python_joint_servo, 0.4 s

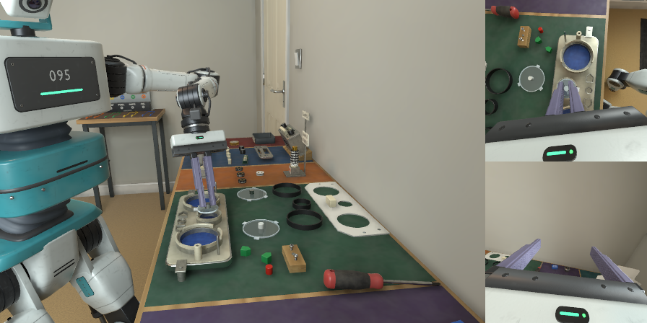R joints 41 53 26 139 -103 83 17, 428 -273 496, 91 41 -7, 42 -90 11, 128. L joints 77 61 -87 134 69 -66 -154, 386 142 74, 27 -31 -91, -76 -65 0, 13. Torso joints 337. Base. Camera 737 -504 395, -35 89 -29, 93 36 -3
right.servo_j([0.709, 0.931, 0.451, 2.425, -1.794, 1.448, 0.296])
right.gripper.move(0.128)
left.servo_j([1.340, 1.067, -1.524, 2.347, 1.199, -1.157, -2.686])
left.gripper.move(0.013)
torso.move(0.337)
base.move(0.000, 0.000, 0.000)

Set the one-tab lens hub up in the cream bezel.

left.servo_j([1.299, 1.061, -1.548, 2.327, 1.143, -1.125, -2.687])
left.gripper.move(0.009)
